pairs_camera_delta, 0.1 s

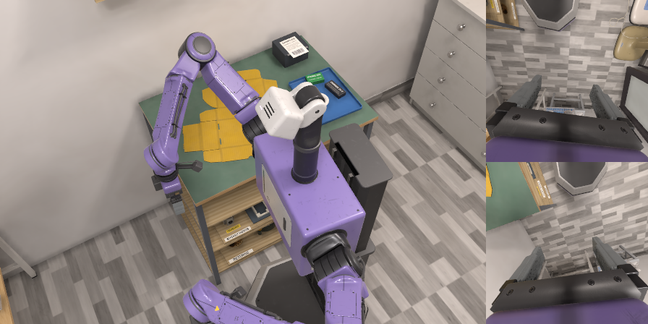R -204 104 1463, 6 59 81, 35 74 -57, 94. L -75 433 1264, 6 59 81, 35 75 -57, 94. Base. Camera 1475, -6 -59 -81

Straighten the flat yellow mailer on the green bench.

R: position x=-1 y=+0 z=+1 rotation rx=+0.0 ry=+0.1 rz=+0.0 | L: position x=-2 y=+0 z=+1 rotation rx=+0.0 ry=+0.1 rz=-0.1 | base forward=+0 left=+0 turn_left=-2.7
